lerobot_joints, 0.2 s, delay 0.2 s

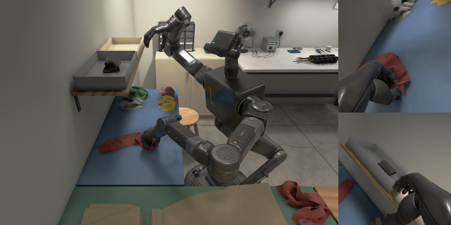R joints 145 69 -59 120 -86 106 -131, 346 -301 1221, 39 1 -92, 92 1 39, 62, tips 15 8 124, 21 85 125, 4 85 125, -12 86 121, -27 88 110. L joints 97 33 -92 110 75 -50 17, 468 -13 814, 1 -2 -100, -43 90 -3, 1, tips 16 -41 122, 21 -57 124, 4 -58 124, -12 -56 122, -28 -58 109. Torso joints 172. Base. Camera 702 760 1538, -32 -77 -55, -92 39 0
{"right_j1.pos": 144.9, "right_j2.pos": 69.4, "right_j3.pos": -59.4, "right_j4.pos": 119.7, "right_j5.pos": -86.2, "right_j6.pos": 106.3, "right_j7.pos": -130.6, "right_grip.pos": 65, "right_thumb_x.pos": 15.0, "right_thumb_y.pos": 8.0, "right_thumb_z.pos": 124.2, "right_index_x.pos": 21.1, "right_index_y.pos": 85.2, "right_index_z.pos": 125.4, "right_middle_x.pos": 3.7, "right_middle_y.pos": 85.5, "right_middle_z.pos": 124.9, "right_ring_x.pos": -12.2, "right_ring_y.pos": 86.1, "right_ring_z.pos": 121.3, "right_little_x.pos": -27.3, "right_little_y.pos": 88.1, "right_little_z.pos": 109.5, "left_j1.pos": 96.7, "left_j2.pos": 32.7, "left_j3.pos": -92.0, "left_j4.pos": 109.9, "left_j5.pos": 75.0, "left_j6.pos": -50.1, "left_j7.pos": 17.3, "left_grip.pos": 1, "left_thumb_x.pos": 15.8, "left_thumb_y.pos": -41.4, "left_thumb_z.pos": 121.9, "left_index_x.pos": 21.0, "left_index_y.pos": -56.7, "left_index_z.pos": 124.0, "left_middle_x.pos": 4.1, "left_middle_y.pos": -58.0, "left_middle_z.pos": 123.9, "left_ring_x.pos": -12.4, "left_ring_y.pos": -55.8, "left_ring_z.pos": 121.6, "left_little_x.pos": -27.6, "left_little_y.pos": -58.0, "left_little_z.pos": 109.3, "t1.pos": 171.7, "forward.pos": 0.0, "left.pos": 0.0, "turn_left.pos": 0.0}

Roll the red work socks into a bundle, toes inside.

{"right_j1.pos": 144.9, "right_j2.pos": 69.3, "right_j3.pos": -59.3, "right_j4.pos": 119.7, "right_j5.pos": -86.2, "right_j6.pos": 106.3, "right_j7.pos": -130.6, "right_grip.pos": 65, "right_thumb_x.pos": 15.0, "right_thumb_y.pos": 8.1, "right_thumb_z.pos": 124.3, "right_index_x.pos": 21.2, "right_index_y.pos": 85.9, "right_index_z.pos": 124.6, "right_middle_x.pos": 3.7, "right_middle_y.pos": 85.7, "right_middle_z.pos": 124.7, "right_ring_x.pos": -12.2, "right_ring_y.pos": 85.9, "right_ring_z.pos": 121.3, "right_little_x.pos": -27.2, "right_little_y.pos": 88.5, "right_little_z.pos": 108.7, "left_j1.pos": 97.0, "left_j2.pos": 32.8, "left_j3.pos": -91.8, "left_j4.pos": 110.3, "left_j5.pos": 75.3, "left_j6.pos": -50.6, "left_j7.pos": 17.5, "left_grip.pos": 0, "left_thumb_x.pos": 15.9, "left_thumb_y.pos": -48.2, "left_thumb_z.pos": 120.0, "left_index_x.pos": 21.0, "left_index_y.pos": -51.7, "left_index_z.pos": 123.0, "left_middle_x.pos": 4.1, "left_middle_y.pos": -55.6, "left_middle_z.pos": 124.0, "left_ring_x.pos": -12.4, "left_ring_y.pos": -54.4, "left_ring_z.pos": 121.6, "left_little_x.pos": -27.6, "left_little_y.pos": -56.9, "left_little_z.pos": 109.3, "t1.pos": 171.6, "forward.pos": 0.1, "left.pos": -0.1, "turn_left.pos": 0.0}
